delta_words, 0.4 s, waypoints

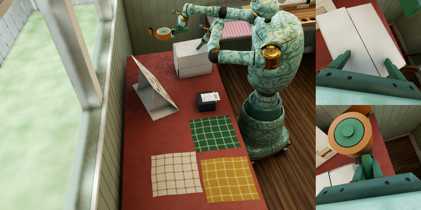R 9 1102 1911, -55 84 1, 1 0 100, 22. L 192 1137 1766, -51 82 28, 48 0 88, 100. Base. Camera 1353, -8 70 71, 99 11 0

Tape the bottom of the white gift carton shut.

R right 1 up 4 near 3 tipnear 1 cw 1 close 10 L left 1 down 2 tipaway 0
